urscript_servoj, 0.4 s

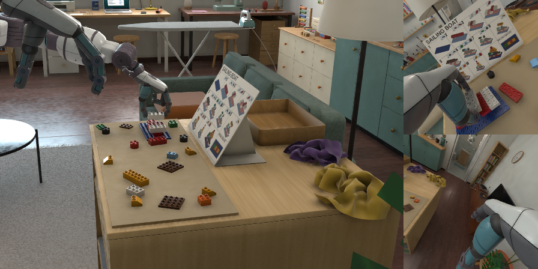R joints 108 66 -47 113 -102 101 -141, 631 -366 486, -1 0 -100, 100 0 -1, 119, tips 21 -14 152, 30 130 154, 6 130 155. L joints 96 82 -86 89 74 -44 25, 704 663 95, 0 -1 -100, -98 -19 0, 37, tips 21 -19 153, 21 -97 155, 9 -55 79. Torso joints 491. Base. Camera 909 -1314 736, -1 94 -35, 100 2 2
servoj([1.8771, 1.1540, -0.8177, 1.9709, -1.7839, 1.7550, -2.4545]) # right
rq_move(0) # right
set_thumb([0.021, -0.014, 0.152]) # right
set_index([0.030, 0.130, 0.154]) # right
set_middle([0.006, 0.130, 0.155]) # right
servoj([1.6758, 1.4354, -1.4949, 1.5513, 1.2915, -0.7720, 0.4328]) # left
rq_move(176) # left
set_thumb([0.021, -0.019, 0.153]) # left
set_index([0.021, -0.097, 0.155]) # left
set_middle([0.009, -0.055, 0.079]) # left
set_torso([0.491])
set_base([0.000, 0.000, 0.0000])

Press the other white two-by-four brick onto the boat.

servoj([1.8780, 1.1536, -0.8178, 1.9709, -1.7842, 1.7559, -2.4546]) # right
servoj([1.6645, 1.4477, -1.4908, 1.5524, 1.2124, -0.7977, 0.5567]) # left
rq_move(208) # left
set_thumb([0.022, -0.036, 0.151]) # left
set_index([0.023, -0.080, 0.153]) # left
set_base([0.000, 0.000, -0.0003])
